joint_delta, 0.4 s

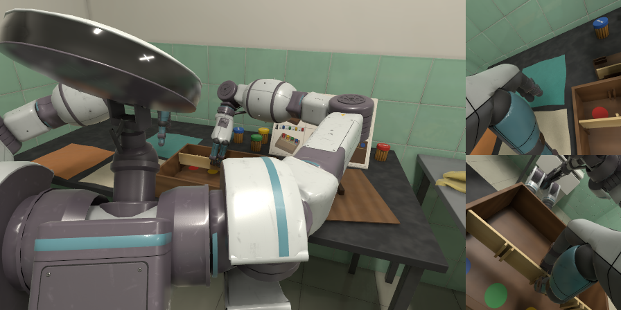R joints -41 137 80 90 136 -97 -116, 698 -163 861, 2 14 -99, -95 31 3, 4, tips 21 44 153, 27 69 155, 6 68 154. L joints 127 36 -70 113 59 -97 70, 758 39 947, 0 0 -100, -100 0 0, 119, tips 22 14 152, 30 -130 154, 6 -130 154. Torso joints 227. Base. Camera -237 -115 1334, 90 -9 -43, -9 -100 3

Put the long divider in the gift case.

R493500495501494508495496t504536484i502476489m500488494
